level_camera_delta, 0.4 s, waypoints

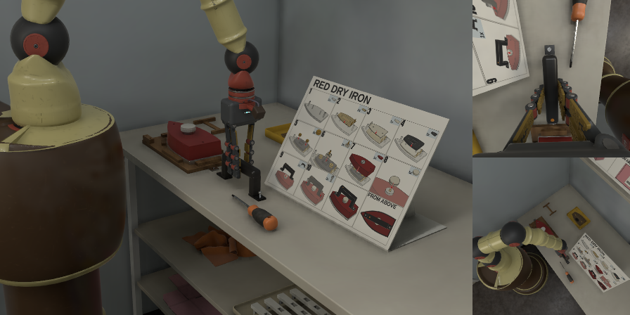R 17 646 1566, 0 100 0, -84 0 -54, 26. Base. Camera 701, 0 37 93, 100 -1 0

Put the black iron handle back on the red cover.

R497468501500500500474 B500500500
